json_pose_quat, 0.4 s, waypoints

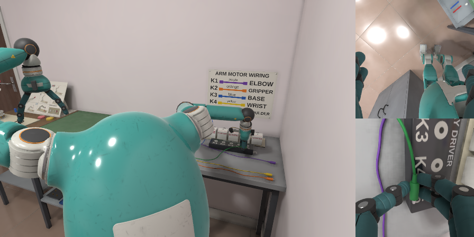R 270 -673 867, 26 -25 -93, 70 -61 36, 7, tips 0 -14 145, 12 10 146, -12 11 146. L 366 245 1179, 0 0 -100, 0 -100 0, 126, tips 0 75 145, 12 -74 147, -12 -74 147. Base. Camera -541 104 1453, 85 -39 -36, -42 -91 -1
{"right": {"position": [0.270, -0.673, 0.867], "rotation": [0.170, 0.895, 0.406, 0.068], "gripper": 0.007, "thumb": [0.000, -0.014, 0.145], "index": [0.012, 0.010, 0.146], "middle": [-0.012, 0.011, 0.146]}, "left": {"position": [0.366, 0.245, 1.179], "rotation": [0.002, 1.000, 0.000, 0.001], "gripper": 0.126, "thumb": [0.000, 0.075, 0.145], "index": [0.012, -0.074, 0.147], "middle": [-0.012, -0.074, 0.147]}, "base": [0.000, 0.000, 0.000]}

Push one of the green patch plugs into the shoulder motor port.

{"right": {"position": [0.273, -0.672, 0.912], "rotation": [0.179, 0.908, 0.369, 0.088], "gripper": 0.000, "thumb": [0.000, 0.005, 0.136], "index": [0.012, -0.004, 0.140], "middle": [-0.012, -0.004, 0.140]}, "left": {"position": [0.366, 0.244, 1.179]}}
